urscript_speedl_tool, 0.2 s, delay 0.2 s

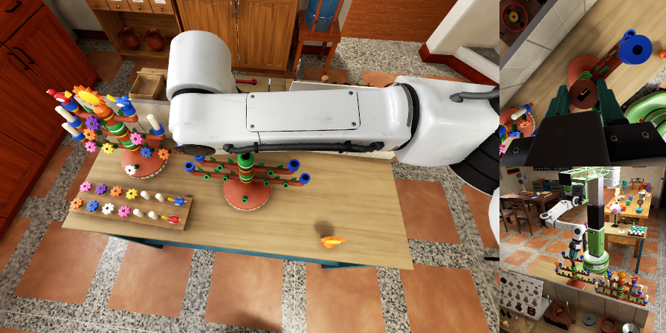R -10 392 280, 23 94 26, 75 0 -66, 42. Base. Head 20 63. Camera 720, 0 89 45, 100 0 0

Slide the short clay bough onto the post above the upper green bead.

speedl(in_tool([-0.007, 0.000, 0.024, 0.00, 0.00, 0.00]), a=5)
rq_move(171)
set_base([0.000, 0.000, 0.00])
set_head([0.00, 0.00])
